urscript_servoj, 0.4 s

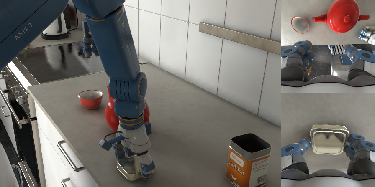R joints -23 53 -14 109 -26 21 -53, 460 -61 33, 9 0 -100, -1 100 0, 75, tips 0 -48 116, 15 50 117, -15 50 117. L joints -12 27 -13 94 -17 61 101, 494 206 248, 0 0 -100, 3 -100 0, 69, tips 0 47 116, 15 -45 117, -15 -45 117. Torso joints 296. Camera 107 -660 528, 48 78 -40, 85 -52 0
servoj([-0.4065, 0.9181, -0.2527, 1.9016, -0.4461, 0.3712, -0.9221]) # right
rq_move(88) # right
set_thumb([0.000, -0.048, 0.116]) # right
set_index([0.015, 0.050, 0.117]) # right
set_middle([-0.015, 0.050, 0.117]) # right
servoj([-0.2177, 0.4730, -0.2216, 1.6450, -0.2920, 1.0577, 1.7641]) # left
rq_move(101) # left
set_thumb([0.000, 0.047, 0.116]) # left
set_index([0.015, -0.045, 0.117]) # left
set_middle([-0.015, -0.045, 0.117]) # left
set_torso([0.296])

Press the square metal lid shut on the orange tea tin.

servoj([-0.4370, 0.8485, -0.2633, 1.9134, -0.3938, 0.4310, -0.9709]) # right
rq_move(120) # right
set_thumb([0.000, -0.025, 0.111]) # right
set_index([0.015, 0.029, 0.115]) # right
set_middle([-0.015, 0.028, 0.115]) # right
servoj([-0.2183, 0.4732, -0.2215, 1.6434, -0.2919, 1.0594, 1.7643]) # left
set_index([0.016, -0.045, 0.117]) # left
